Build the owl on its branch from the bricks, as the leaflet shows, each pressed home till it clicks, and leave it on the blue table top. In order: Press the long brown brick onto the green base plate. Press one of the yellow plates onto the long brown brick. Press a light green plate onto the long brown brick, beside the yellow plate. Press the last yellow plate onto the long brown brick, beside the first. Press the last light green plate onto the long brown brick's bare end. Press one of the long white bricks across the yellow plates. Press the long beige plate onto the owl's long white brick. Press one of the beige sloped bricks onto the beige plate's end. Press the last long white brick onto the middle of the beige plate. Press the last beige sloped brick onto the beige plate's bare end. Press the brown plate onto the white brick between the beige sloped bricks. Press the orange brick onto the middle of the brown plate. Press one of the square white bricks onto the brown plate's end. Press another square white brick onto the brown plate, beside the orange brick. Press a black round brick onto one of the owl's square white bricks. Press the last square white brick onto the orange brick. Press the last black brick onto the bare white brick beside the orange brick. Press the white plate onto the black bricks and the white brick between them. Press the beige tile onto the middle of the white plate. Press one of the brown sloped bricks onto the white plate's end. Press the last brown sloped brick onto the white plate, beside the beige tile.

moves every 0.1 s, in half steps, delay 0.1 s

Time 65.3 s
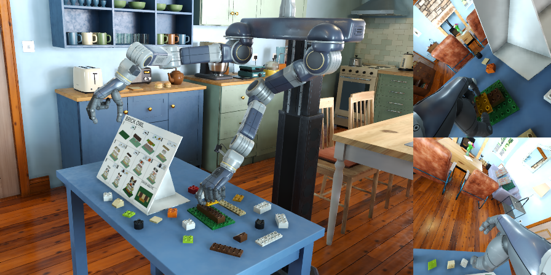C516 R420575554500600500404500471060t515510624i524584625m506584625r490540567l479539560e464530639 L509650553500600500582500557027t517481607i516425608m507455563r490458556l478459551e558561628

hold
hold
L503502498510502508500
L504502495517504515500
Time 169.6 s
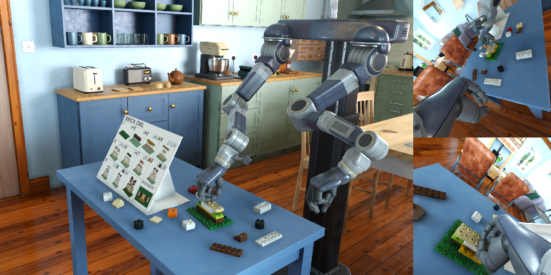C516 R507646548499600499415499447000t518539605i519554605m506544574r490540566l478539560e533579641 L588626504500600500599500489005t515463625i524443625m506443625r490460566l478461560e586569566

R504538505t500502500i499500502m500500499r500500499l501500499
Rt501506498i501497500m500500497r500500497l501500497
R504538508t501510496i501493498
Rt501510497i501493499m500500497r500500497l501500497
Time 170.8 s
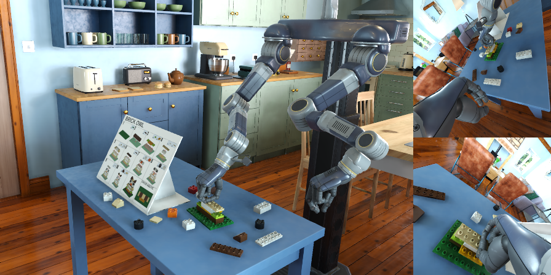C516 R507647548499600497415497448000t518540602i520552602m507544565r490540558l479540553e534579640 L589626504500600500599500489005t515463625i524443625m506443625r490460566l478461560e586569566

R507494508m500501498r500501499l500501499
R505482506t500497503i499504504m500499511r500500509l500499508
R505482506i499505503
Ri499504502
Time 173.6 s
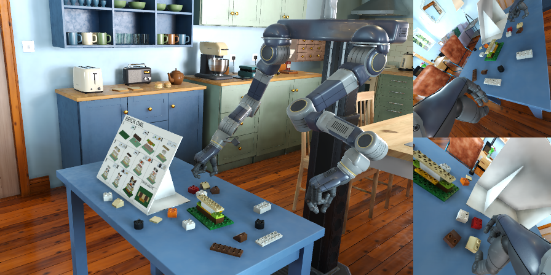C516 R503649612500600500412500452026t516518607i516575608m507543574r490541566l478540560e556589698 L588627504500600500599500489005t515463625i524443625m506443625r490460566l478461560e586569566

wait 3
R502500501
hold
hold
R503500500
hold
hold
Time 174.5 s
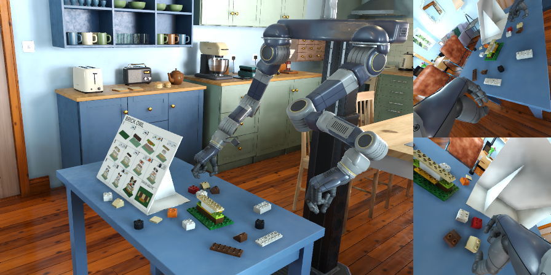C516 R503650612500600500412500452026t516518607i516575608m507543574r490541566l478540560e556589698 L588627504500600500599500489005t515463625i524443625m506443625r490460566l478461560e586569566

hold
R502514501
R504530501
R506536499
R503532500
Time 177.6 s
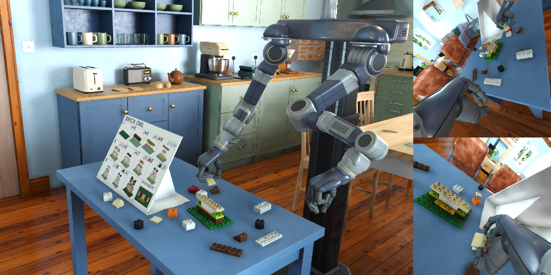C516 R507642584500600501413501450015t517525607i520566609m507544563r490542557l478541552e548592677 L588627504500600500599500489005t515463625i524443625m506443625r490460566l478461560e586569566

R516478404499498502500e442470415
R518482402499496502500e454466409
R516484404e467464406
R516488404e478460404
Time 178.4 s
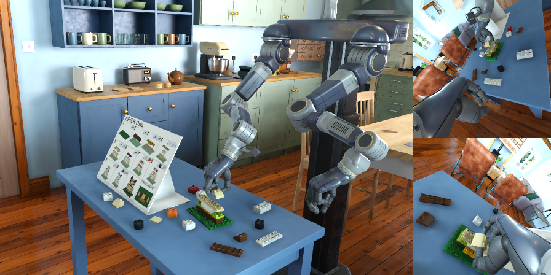C516 R513637544499600501415500447016t517525607i520566609m507545563r490542556l478542551e533578639 L588627504500600500599500489005t515463625i524443625m506443625r490460566l478461560e586569566

R505510481t504522489r499501499
R502508494
R500504500
R500500503498498499500
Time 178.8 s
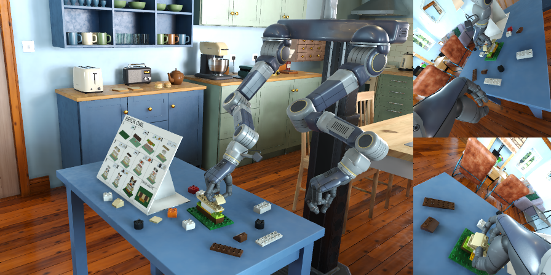C516 R514640540499600500415500447016t519525607i520566609m507545563r490543556l478542551e535576632 L588627504500600500599500489005t515463625i524443625m506443625r490460566l478461560e586569566

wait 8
R500498503
hold
hold
R497508500500502500500
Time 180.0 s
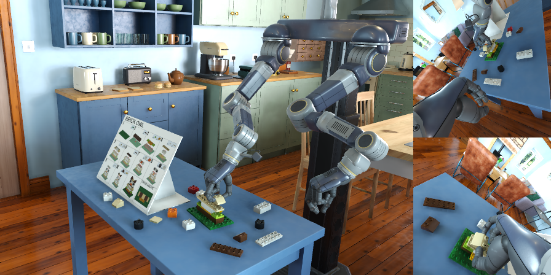C516 R514640540500600500415500447016t519525607i520566609m507545563r489543556l478542551e534576633 L588627504500600500599500489005t515463625i524443625m506443625r490460566l478461560e586569566

R496516499
R497514500500502500500
R499508502
R499506502
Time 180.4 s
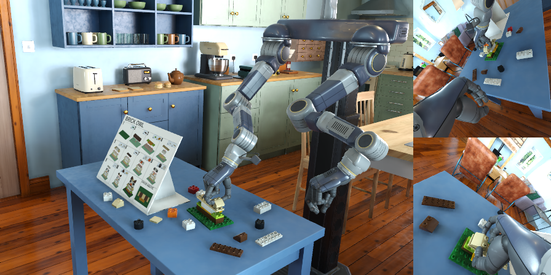C516 R513642539500600500415500448016t519525607i520566609m507545563r489543556l478542551e535576632 L588627504500600500599500489005t515463625i524443625m506443625r490460566l478461560e586569566

R502504501
hold
hold
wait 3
R500504503
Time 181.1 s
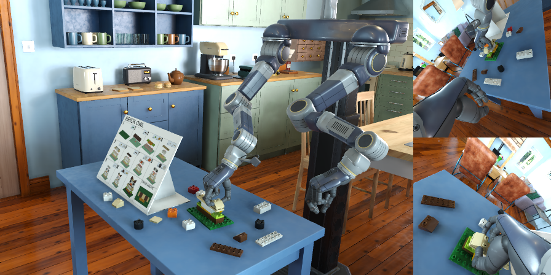C516 R513644539500600500415500448016t519525607i520566609m507545563r489543556l478542551e536576631 L588627504500600500599500489005t515463625i524443625m506443625r490460566l478461560e586569566

R500508503
R500514503t503521490i502477486
R500518503
R500520503
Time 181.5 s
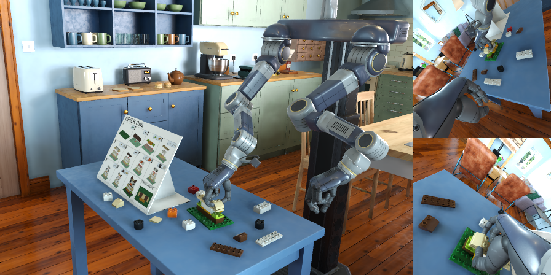C516 R513645539500600500415500447016t519525607i519567609m507545563r489543556l478542551e536576631 L588627504500600500599500489005t515463625i524443625m506443625r490460566l478461560e586569566

R499520504
Ri504478487
Rt501522490
R501508506
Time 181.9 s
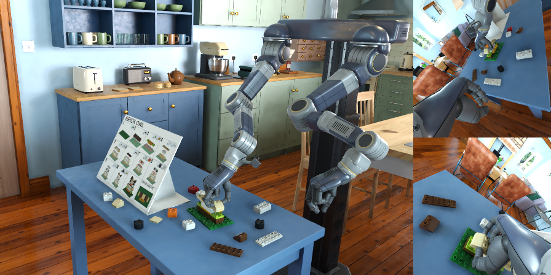C516 R513645539500600499415499447017t518524607i517566608m507545563r489543556l478542551e536576630 L588627504500600500599500489005t515463625i524443625m506443625r490460566l478461560e586569566

R499498507
R499498507
hold
hold
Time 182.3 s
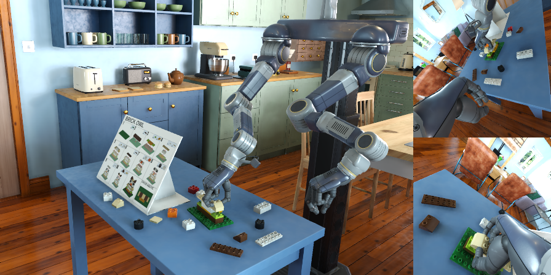C516 R513645539500600500415500447016t518524607i517566608m507545563r489543556l478542551e536576631 L588627503500600500599500489005t515463625i524443625m506443625r490460566l478461560e586569566

R502498504
hold
hold
Rt500517493i503482491 L492498519500506500500t500504500i500496500m500497500
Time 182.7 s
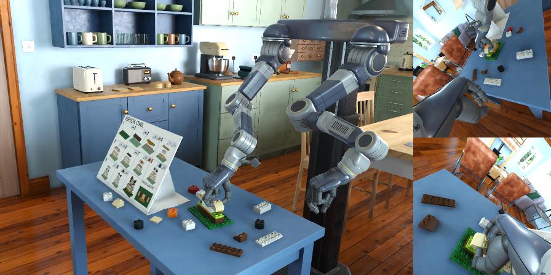C516 R513645539500600500415500448016t519524607i517566608m507545563r489543556l478542551e536576631 L588627504500600500599500489005t515463625i524443625m506443625r490460566l478461560e586569566

Rt500506498i501493498 L481500541500512500500t500513500i500488500m500488500
Rt500499500i500501500 L469506559500520500500t500520500i500482500m500481500
R499498502t500498500i500502500 L464514573500524500500i500485500e493508561
R499498502t500496500i500503500 L459520582500526500500i500491500e497508569
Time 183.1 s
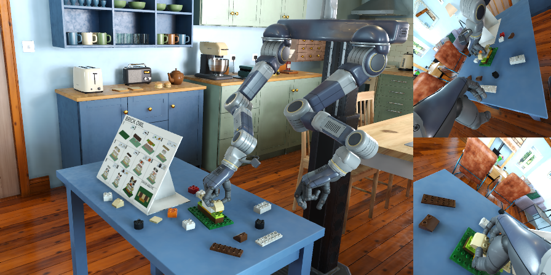C516 R513645539500600500415500448018t519524607i517567608m507545563r489543556l478542551e536576631 L583628513500600500597500478036t515478625i524428626m506428625r490460566l478461560e585571573

R499494502t499495500i499504500 L457522585500528500500m500497500e502510572
R500478503t498494500i499508500m500499505r500498504l501498503 L457524588500528500500e506508571
R499458507500502500500t498498499i499506499m500498507r500499504l501497504 L458526587500528500500e510506569
R493450532500512500500m500498507r500498507l500499503 L457526585502528501500e512504563
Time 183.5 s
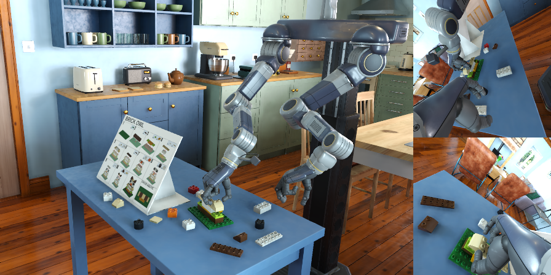C516 R513641539500600500415500448027t517517607i516574608m507545566r490542558l478541553e535576631 L574633532500600500591500458046t515484625i524423626m506423625r490460566l478461560e586573589

R483452561500520500500m500500506r500500504l501498503e479510547 L457528585502528501500e516502558
R477462581500524500500r500500503l501498503e483518561 L458528587500528500500e517502556
R475472594500526500500m499500503r500500502l501499503e491524567 L459528585500528500500e516500551
R474482599500528500500r500500502 L464526573500526500500e515500539
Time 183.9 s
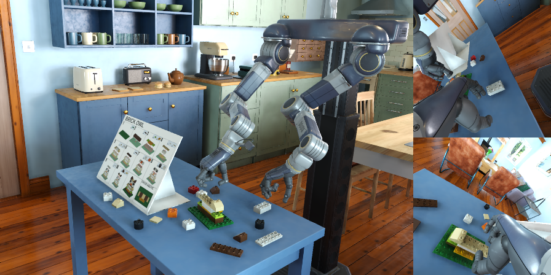C516 R509632553500600500408500461027t516518606i516576608m507544573r490541563l479538557e532578641 L564639550500600500580500440046t515484625i524423626m506423625r490460566l478461560e589574603

R472486598502528501500m500500501r500500502 L471522561500520500500e514500528
R472488598503528500500l500500501 L478518544502516501500e509502517
R474490599503528500500r500499501 L487514530502512501500e505502509
R474492599503528500500 L492508517
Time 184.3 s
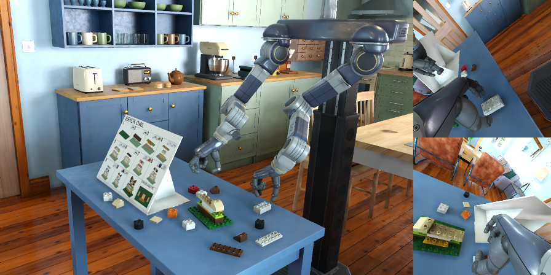C516 R502629574500600500402500482027t516518606i516576608m506544574r490541565l479538559e533584657 L558644562500600500570500428046t515484625i524423626m506423625r490460566l478461560e592574610

R474492599500528500500 L497504510499502502500
R474492599500526500500
R474494599502526501500 L503500500500500500500
R474496599503528500500e538514542
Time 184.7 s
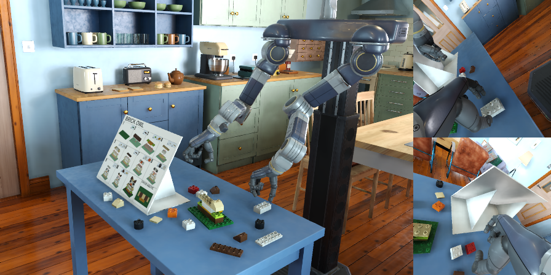C516 R496627596500600499400500502027t516518606i516576608m506544574r490540566l478538559e541590670 L557645564500600500568500427046t515484625i524423626m506423625r490460566l478461560e593574611

R474496596503528500500e536512538
R472496598502526501500e541512532
R474498596502526501500
R478500584500524500500
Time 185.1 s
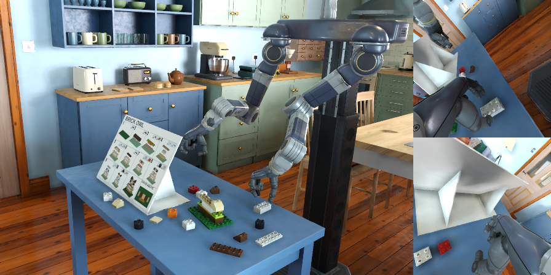C516 R489626617500600500403500523027t516518606i516576608m506544574r490540566l478538559e551593678 L557646564500600500568500427046t515484625i524423626m506423625r490460566l478461560e593574611

R483500571500520500500
R488502549502514501500
R492502529502508501500
R499502514503504500500
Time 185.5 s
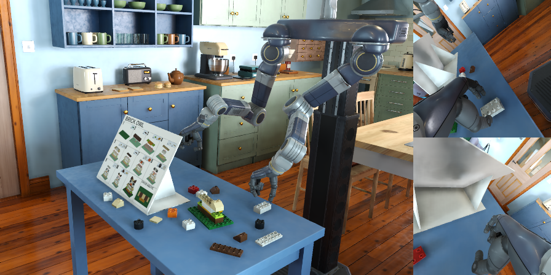C516 R485627631500600500406500535027t516518606i516576608m506544574r490540566l478538559e559596681 L557645564500600500569500427046t515484625i524423626m506423625r490460566l478461560e593574611

hold
hold
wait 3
R502498497
L504500498
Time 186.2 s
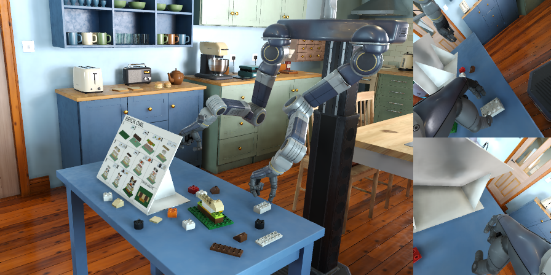C516 R485627632500600501407500536027t516518606i516576608m506544574r490540566l478538559e560596681 L557645564500600500569500427046t515484625i524423626m506423625r490460566l478461560e593574611

hold
hold
hold
L503514500
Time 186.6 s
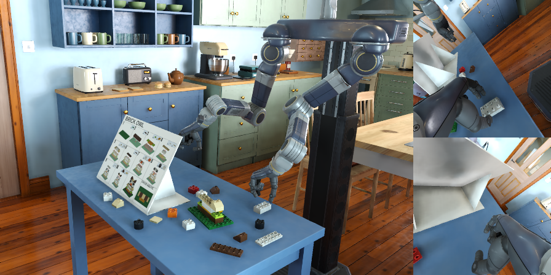C516 R485627632500600501407500536027t516518606i516576608m506544574r490540566l478538559e559595681 L557646564500600500569500427046t515484625i524423626m506423625r490460566l478461560e593574611

L503530500
L503536500
L501532498
L501524498
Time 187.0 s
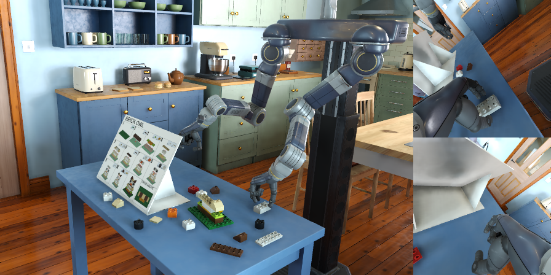C516 R485627632500600501407500536027t516518606i516576608m506544574r490540566l478538559e559595681 L557652564500600500568500427046t515484625i524423626m506423625r490460566l478461560e594576609

L503516500
hold
L503502500
hold
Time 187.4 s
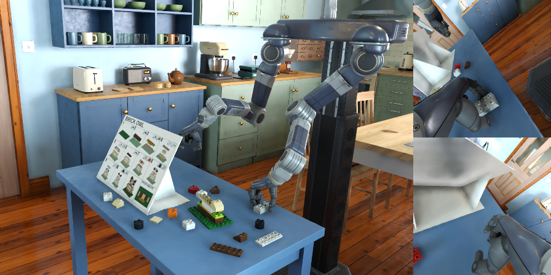C516 R485627632500600501407500536027t516518606i516576608m506544574r490540566l478538559e559595681 L557655563500600500568500427046t515484625i524423626m506423625r490460566l478461560e595577608

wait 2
Lt500490500i500509500m500509500
Lt500487500i500512500m500512500
Lt500487500i500513500m500512500
Lt500495499i500503499m500502499
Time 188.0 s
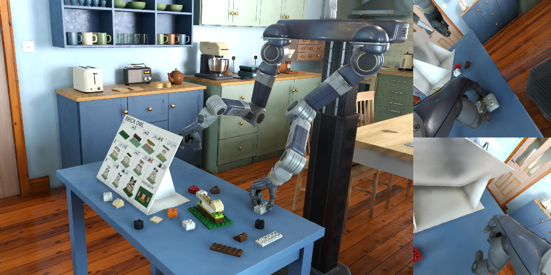C516 R485627632500600501407500536027t516518606i516576608m506544574r490540566l478538559e559595681 L557655563500600500569500427029t515475625i524432626m506431626r490460566l478461560e595577608

Lt502481494i498508497m500507496r500500498l501500498
Lt504467486i498514494m499514493r500500497
Lt505463484i497518494m499517493r500500497l501500497
Li498519494m499517493r500500497
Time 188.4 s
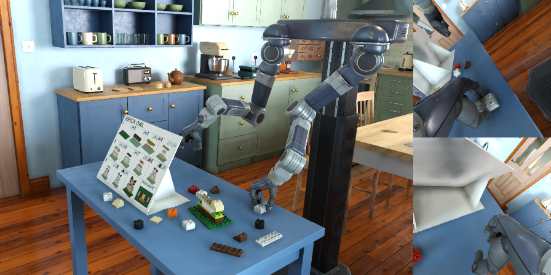C516 R485627632500600501407500536027t516518606i516576608m506544574r490540566l478538559e559596681 L557655563500600500569500427026t515472624i524432625m506432625r490460564l479461558e595577608

L500490500500498500500t504464484i498521493m499519492r500500497l501500498e492492501
L497472500500494500500r500500497l501500498e488484509
L487458497500486500500r500500497l500500498e483478515
L472452494500474500500
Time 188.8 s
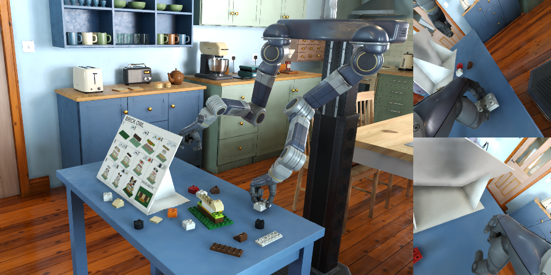C516 R485627632500600501407500536027t516518606i516576608m506544574r490540566l478538559e559595681 L556651563500600500571500430025t515472624i525432625m506432625r490460560l479461555e594576609

L462448491500466500500r500499497l500500498
L456448488500464500500
L453448486500464500500
L450448486500462500500r500499499l500499499e473456515
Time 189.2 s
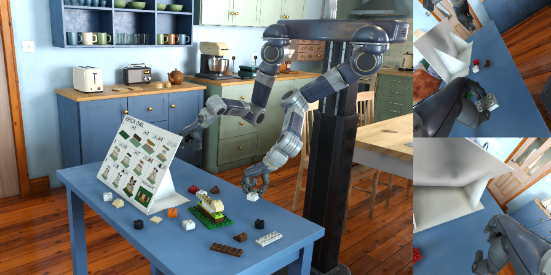C516 R485627632500600501407500536027t516518606i516576608m506544574r490540566l478538559e559596681 L547640561500600500586500450025t515472624i525432625m506432625r490459557l479461553e589569613

L450450486500462500500e475452516
L449452488499464502500e479456514
L447454487499464502500r499498499l500499499e482458514
L445458485500462500500e484460511
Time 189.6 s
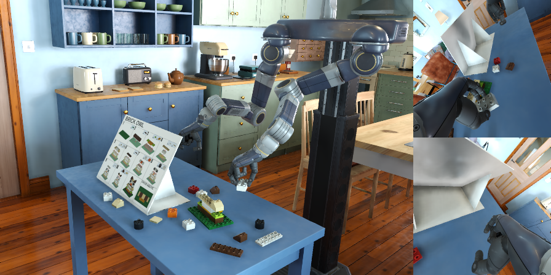C516 R485627632500600501407500536027t516518606i516576608m506544574r490540566l478538559e559596681 L535630558500600500597500476025t515472624i525432625m506432625r490459556l478460552e584559617

L442462483500462500500e484460508
L439466483499462502500e483462502
L438476482499462502500e486468499
L437490484500462500500e484476488
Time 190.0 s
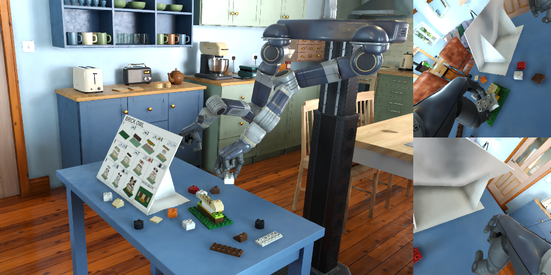C516 R485627632500600501407500536027t516518606i516576608m506544574r490540566l478538559e559596681 L521622554500600501600500505025t515472624i525432625m506432625r490457556l478459551e580550618

L441512485500462500500e488488486
L453538486499462502500e492504481
L469552491499466502500e498512483
L485552496499470502500e500514487
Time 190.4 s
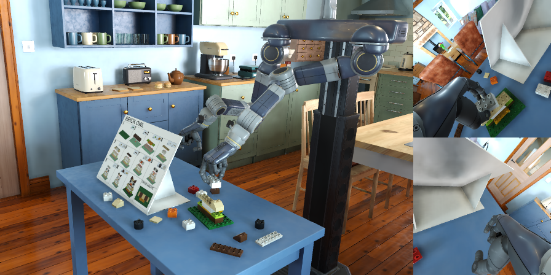C516 R485627632500600501407500536027t516518606i516576608m506544574r490540566l478538559e559596681 L509627551500600501594499533025t515472624i525432625m506432625r490457556l478459551e577547615

L496546499499476502500
L500534500499482502500
L503522500500488500500
L504512501
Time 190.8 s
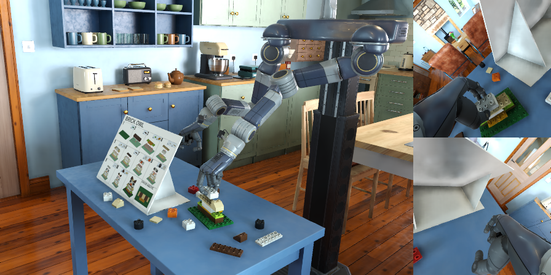C516 R485627632500600501407500536027t516518606i516576608m506544574r490540566l478538559e560596681 L507636551500600500588500548025t515472624i525432625m506432625r490457556l478459551e578550613

L503504500500498500500
hold
hold
hold
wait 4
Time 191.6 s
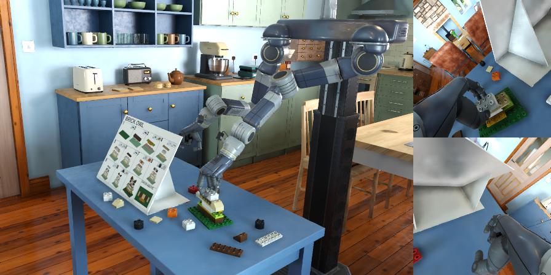C516 R485627632500600501407500536027t516518606i516576608m506544574r490540566l478538559e560596681 L507637551500600500587500550025t515472624i525432625m506432625r490457556l478459551e578550613

L505506496
L506514492500502500500
L506514492
L505508496
L504504498
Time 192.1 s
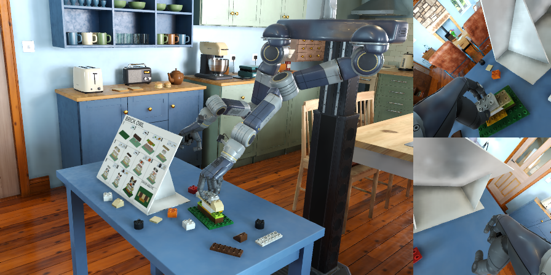C516 R485627632500600501407500536027t516518606i516576608m506544574r490540566l478538559e560596681 L508639550500600500587500549025t515472624i525432625m506432625r490457556l478459551e578552611

L503504500
hold
hold
hold
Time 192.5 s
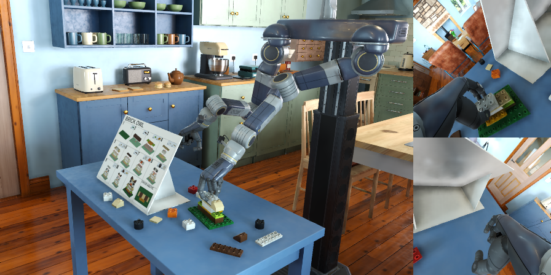C516 R485627632500600501407500536027t516518606i516576608m506544574r490540566l478538559e560595681 L508640549500600500587500549025t515472624i525432625m506432625r490457556l478459551e578553611

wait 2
L503506500
L503512500
L503516500
L503524500501500498500
L504528501t505463484m500517494
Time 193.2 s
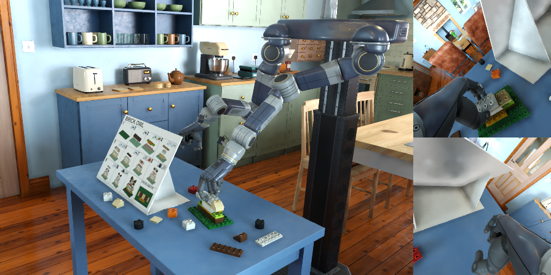C516 R486627632500600501407500536027t516518606i516576608m506544574r490540566l478538559e559595681 L508641549499600500587501549025t515473624i524433625m506433624r490457556l478459551e578553610

L506528499i497518494m499517493
hold
hold
L506512499
L506502499e499492504
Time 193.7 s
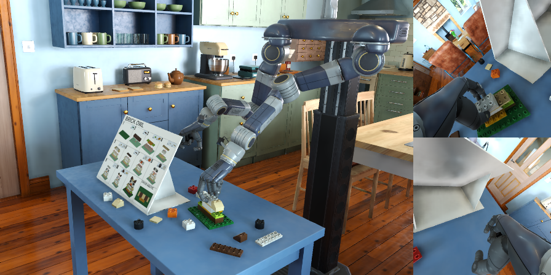C516 R485627632500600501407500536027t516518606i516576608m506544574r490540566l478538559e559595681 L508641549500600500587500549025t514474624i524434625m505433624r490457556l478459551e578554609

L506500499
hold
hold
hold
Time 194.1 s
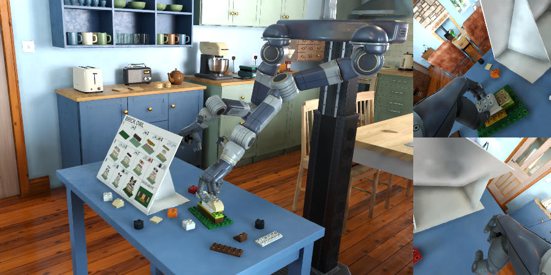C516 R485627632500600501407500536027t516518606i516576608m506544574r490540566l478538559e559596681 L508641549500600501587499549025t514473624i524433625m505433624r490457556l478459551e577553610

hold
R503498500
R502496501 Lt503471489i498514496m500513495
R495480509 Lt501490498i499505499m500505499
R488462519e477490513 L503500500t500501500i500499500m500499500
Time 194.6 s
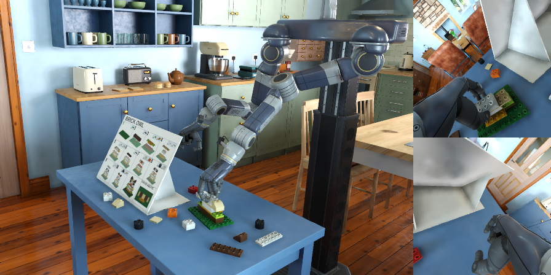C516 R485627632500600501407500536027t516518606i516576608m506544574r490540566l478538559e559596681 L508641549500600501587499549026t514473624i524433625m505433624r490457556l478459551e577553610

R478446528e465486519 Lt500502500i500498500m500498500
R471432538e458482521 Lt500503500i500497500m500497500
R467424545e453478524 L502498501t500503500i500496500m500496500
R464422550e450474525 L502492501t500509500i500491500m500491500r500502504l500500503
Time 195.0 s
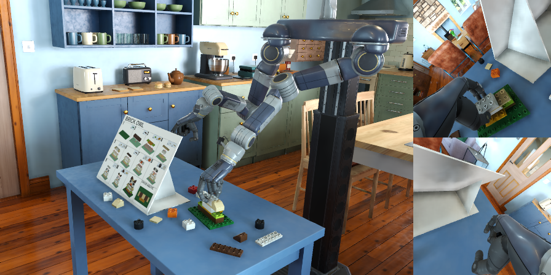C516 R480616638500600501407500536027t516518606i516576608m506544574r490540566l478538559e553593684 L508641549500600501587499549031t514476624i524430625m506430625r490457556l478459551e577553610

R462422552497500500500e449470526 L503476500499502502500t501507500i500494500m500494500r500501504l500501503
R462422549 L508456496500504500500r500502507l501502506
R464424550 L522440482500512500500
R464426550 L536430467500522500500m501500500r500500503l500500503
